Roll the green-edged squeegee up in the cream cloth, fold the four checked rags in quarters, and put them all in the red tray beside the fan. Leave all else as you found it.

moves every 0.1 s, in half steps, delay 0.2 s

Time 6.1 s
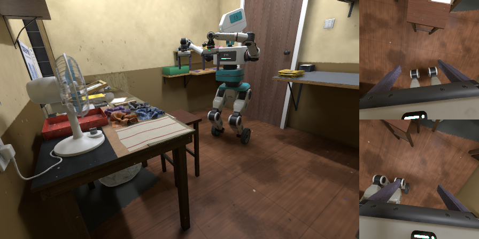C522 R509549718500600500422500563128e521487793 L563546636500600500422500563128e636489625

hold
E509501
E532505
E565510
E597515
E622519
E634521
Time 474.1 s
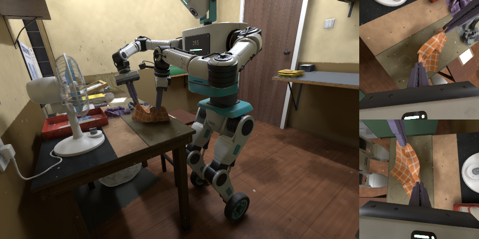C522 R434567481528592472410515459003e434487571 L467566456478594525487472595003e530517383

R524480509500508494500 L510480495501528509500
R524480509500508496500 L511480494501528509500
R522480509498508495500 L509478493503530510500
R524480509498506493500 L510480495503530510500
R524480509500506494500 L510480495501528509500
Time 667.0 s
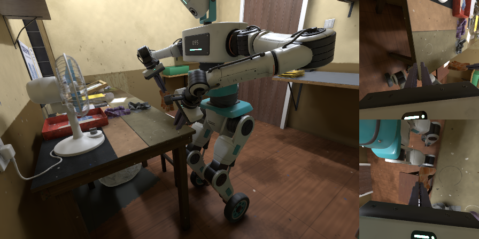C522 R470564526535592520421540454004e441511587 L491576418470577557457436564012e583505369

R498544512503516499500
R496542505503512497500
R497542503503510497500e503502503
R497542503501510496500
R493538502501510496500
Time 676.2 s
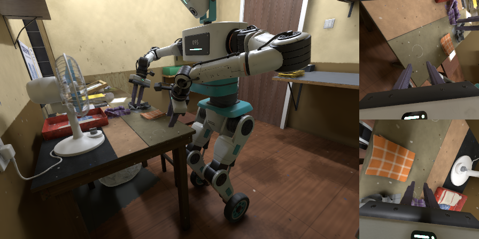C522 R425576503473589464441455434030e452505602 L481576435472580552489443581050e567506368

R500500513478492518500 L480500535491516512500e459498506
R501500513478490519500 L480500535491516512500e459494506
R501498513478490519500 L480500535490518509500
R500498511478492518500 L481502538490518509500
R500498511481492516500 L480502537492518510500
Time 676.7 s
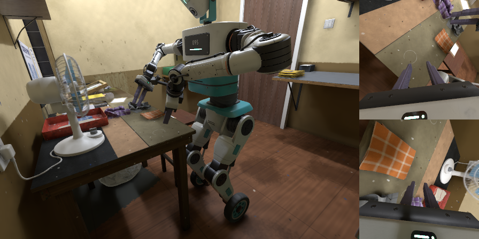C522 R424576507461573444456432441030e464498613 L476576445471582549508451587050e556506370

R511500515484494513500 L483504534493516508500
R522502521487500512500e533504519 L485504529493512506500
R526500523488502510500e539510521 L488502525494510504500
R528498523486504510500 L487502523493512506500
R534502528486504510500 L486502527493512506500
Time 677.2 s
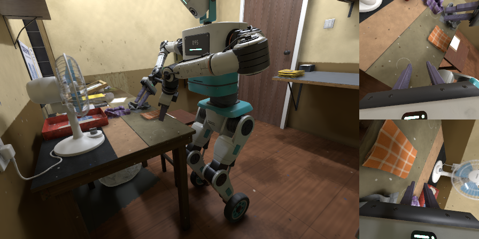C522 R427577511455557431469418452030e473495617 L471577454473584547525459588050e545507373

R539504532486506510500 L487504529493514506500
R545504534483506511500e534502513 L484504532493516508500
R554504538482506514500e499490502 L481504538493518508500
R565504542480508514500e448488480 L478504541490520509500
R572504536483510511500e411506464 L477504543490520509500
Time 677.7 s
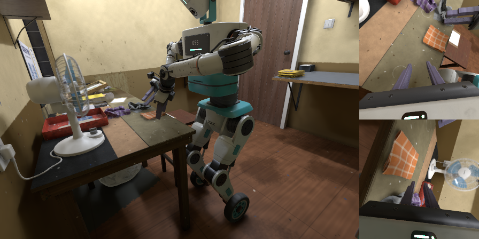C522 R437577519446542427476409465030e485497622 L467578462473585545539466586050e535508377

R577508529491512507500 L477506545490520509500
R576510531493512506500 L477506545489520511500
R576514531493512506500e436596448 L477504545489520511500e456494537
R571516522495514509500e463616450 L477504543490520509500e456492537
R564520511495516509500e495622457 L477508543493518508500e458498538
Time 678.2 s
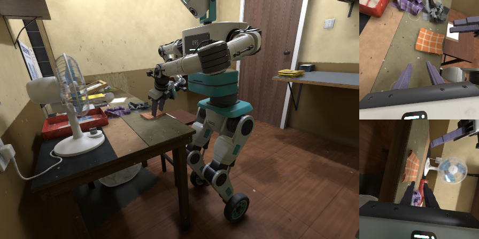C522 R457578529436528428482404479030e466503613 L461579474474587542557479579050e522508386

R547530490495518507500e517622460 L477512543493516506500
R530538471495520507500e534614461 L476514542493516506500
R522542464495520507500e548602465 L476514542493516506500
R519538467496518505500e553580473 L476514542493514506500
R502526471497512501500e537544488 L476512542493514506500
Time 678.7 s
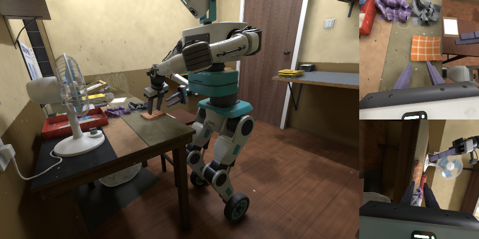C522 R471585530424519438486402488030e465534602 L455582486475588540571489569050e511507397

R485516477500506500500e519512501 L476512542493516506500
R476510478500504500500e509500505 L476514542493516506500
R477508481 L476514540496514505500
R482506485 L482510532496510505500
R487502489 L488506521497506503500
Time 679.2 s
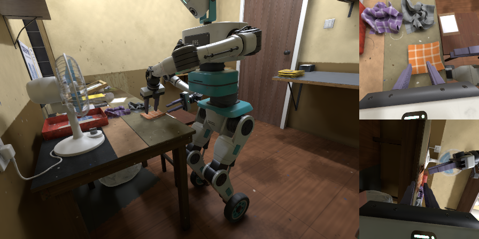C522 R471592522417515446488401491030e474546598 L448586498477590537581497558050e503509410

R495502496501502498500
hold
R501500498500500500500
hold
hold
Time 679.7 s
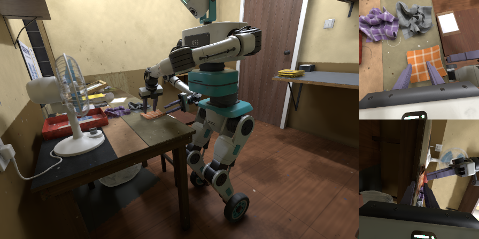C522 R468593520416516447487401491030e474546598 L446587503477590537584500554050e500510416

L499500502
R498500499 L498506506
R496500499 L495514509
R496500499 L493516508
R497500497 L495516509
R495500496 L494516511
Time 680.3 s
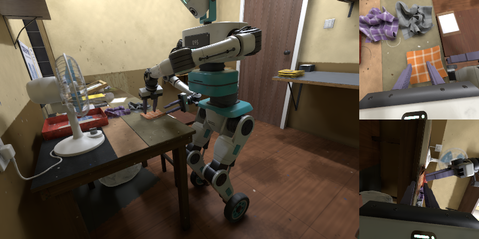C522 R468593519417516447487401491030e473546597 L445589504477590537584500554050e500511417

L495514509
L496508505
hold
hold
hold
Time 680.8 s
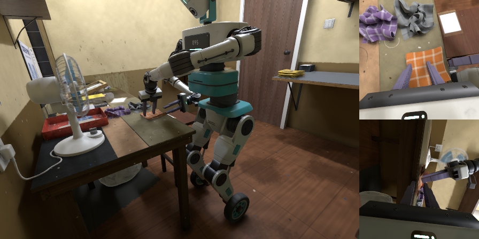C522 R467593519417516447487401491030e473546597 L443592506477590537584500554050e499513420

hold
L500502500
R498500499
hold
L501502503
L504502506
L510502508
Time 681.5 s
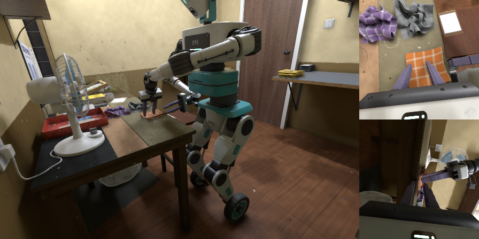C522 R467593519417516447487401491030e473546597 L443592506477590537584500554050e499514420

L514502509
L517504511
L517504513
L518504513
L518504513500502500500
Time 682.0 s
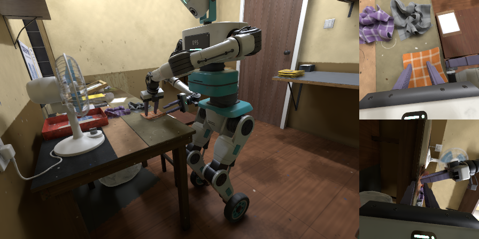C522 R466593519417516447487401491030e473546597 L446593508477590537584500554050e499514421

L518504513
L519504512
L518504509
L516504508
L511504506
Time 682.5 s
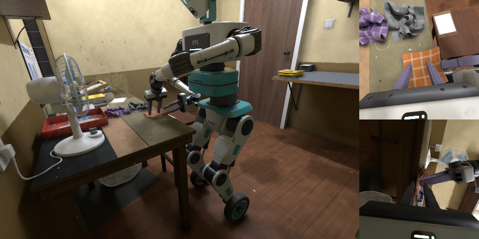C522 R467593519417516447487401491030e473546597 L451593512476590537585500553050e499514421

hold
L502504501
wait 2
L502504501
L506504502
L507504503
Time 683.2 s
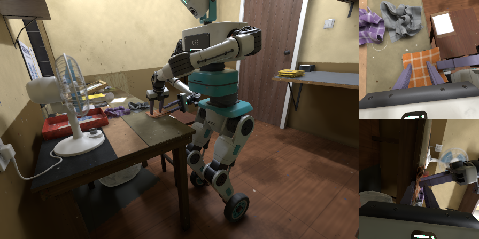C522 R467593519417516447487401491030e473546597 L453593513477590537585500553050e499514422

L507504503
L506504502
L504504501
hold
hold
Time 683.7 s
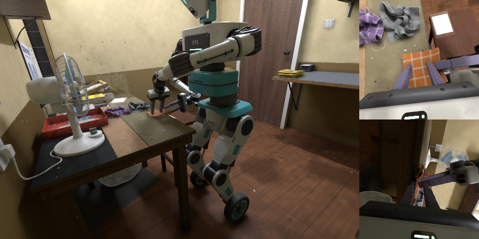C522 R467593519417516447487401491030e473546597 L454593514476590537585500553050e499514422

R500500500500500500495
hold
R500502500
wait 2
R500500500500500500495
hold
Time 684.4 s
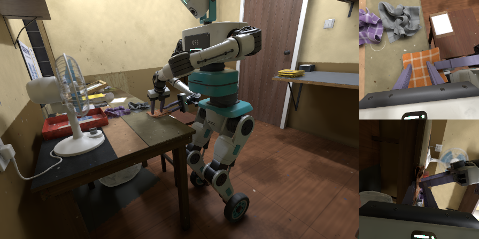C522 R467593519417515447487401491025e473546597 L455593514477590537585500553050e499515422

R500500500500500500495
hold
R500500500500500500496
hold
R500500500500500500497
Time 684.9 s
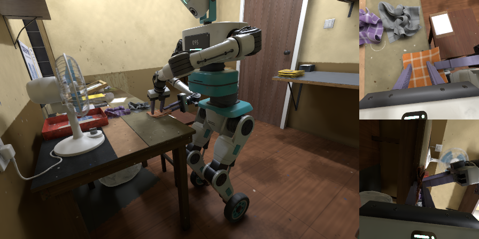C522 R467593519417516447487401491011e473546597 L455593514477590537585500553050e499515422

hold
R500500500500500500497
hold
R500498500
hold
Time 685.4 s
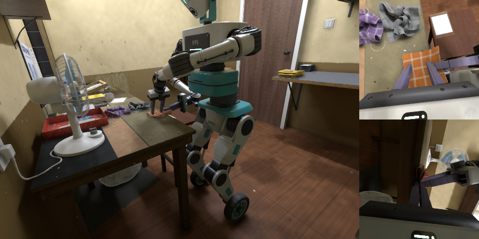C522 R467593519417516447487401491004e473546597 L455593514477590537585500553050e499515422

hold
R500500500499500502505
hold
R500502500
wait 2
R502502501
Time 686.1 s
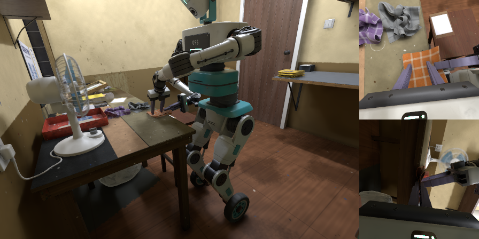C522 R467593519416515447488401491004e473546597 L455593514477590537585500553050e499515422

hold
R500500500
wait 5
L500498496
L501492492
L502482490
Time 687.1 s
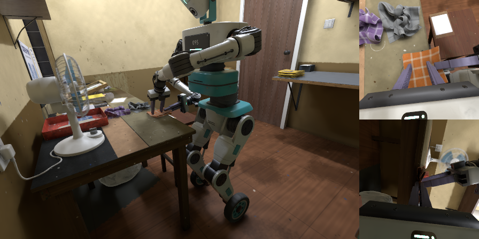C522 R467594519416515447488401491004e473547597 L455593514477590537585500553050e499515422

L503474486498498499500
L507468471501496498500
L513466454501492496500
L516464440502490494500
L518464434502490494500
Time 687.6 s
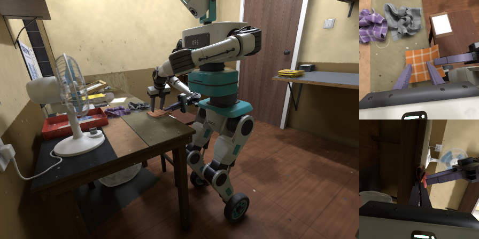C522 R467594519416515447488401491004e473547597 L456587509477590537583499555050e500511417

L522468431502488494500e533474435
L524470430503486493500e536472439
L527478429504482491500
L529486428504478489500
L531488428502478488500
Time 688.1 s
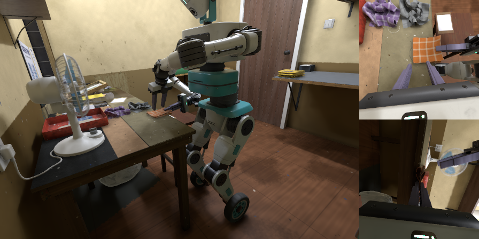C522 R467593519416515447488401491004e473547597 L462578490477590536576493565050e508505400

L533488429502480488500
L533488429502478488500
L531490430502478488500
L524492443501484492500e544486468
L517494461500490494500
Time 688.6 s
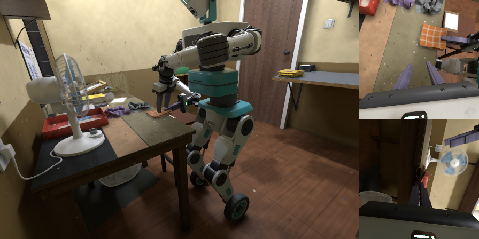C522 R467594519416515447488401491004e473547597 L471574470479592534559484579050e522503385

L509496482500494496500
hold
hold
hold
R500492500
